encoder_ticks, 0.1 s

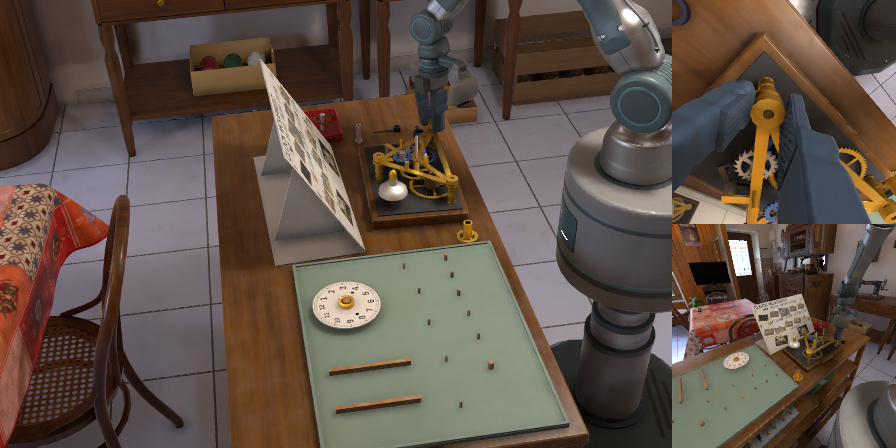R joints 32 32 114 4 40 -72, 432 -238 99, -7 9 -99, -60 79 11, 25. Torso joints 165. Base. Camera 555 1607 1242, 5 -79 -61, -100 -3 -5
2412,2410,3345,2093,2505,1226,25,165,0,0,2048

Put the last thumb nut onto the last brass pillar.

2422,2406,3357,2143,2480,1501,0,165,0,0,2048
